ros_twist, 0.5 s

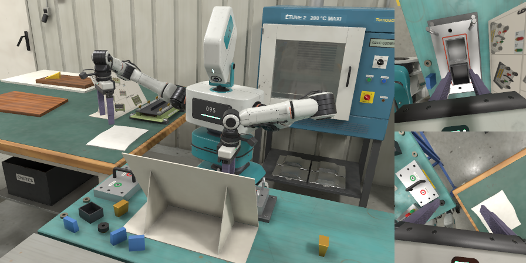R 399 -380 1123, 0 0 -100, -42 -91 0, 128. L 352 216 971, -1 -1 -100, 97 23 -1, 54. Base. Camera 1331 764 1622, -76 -54 -37, -58 81 1

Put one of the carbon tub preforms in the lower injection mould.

right_twist: {linear: {x: 0.000, y: 0.000, z: 0.000}, angular: {x: 0.00, y: 0.00, z: 0.00}}
right_gripper: {position: 0.128}
left_twist: {linear: {x: -0.001, y: 0.001, z: -0.012}, angular: {x: 0.00, y: 0.00, z: 0.02}}
left_gripper: {position: 0.064}
cmd_vel: {linear: {x: 0.000, y: 0.000}, angular: {z: 0.000}}
